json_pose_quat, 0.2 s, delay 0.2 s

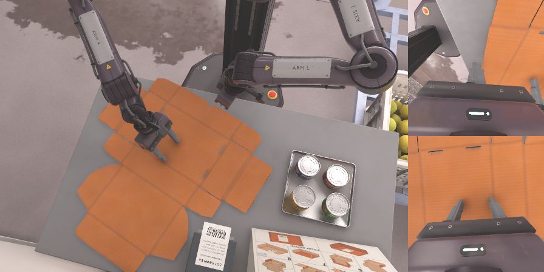R 539 -10 18, 7 48 -88, 99 -14 0, 60. L 321 85 40, -3 -21 -98, 99 -14 0, 0. Base. Camera 833 270 1119, -32 -17 -93, -42 91 -2
{"right": {"position": [0.539, -0.010, 0.018], "rotation": [0.162, -0.732, -0.634, -0.188], "gripper": 0.060}, "left": {"position": [0.321, 0.085, 0.040], "rotation": [0.070, 0.752, 0.650, -0.079], "gripper": 0.000}, "base": [0.000, 0.000, 0.000]}

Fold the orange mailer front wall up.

{"right": {"position": [0.538, -0.012, 0.005], "rotation": [0.158, -0.736, -0.633, -0.184]}, "left": {"position": [0.324, 0.085, 0.039], "rotation": [0.070, 0.752, 0.650, -0.080]}}
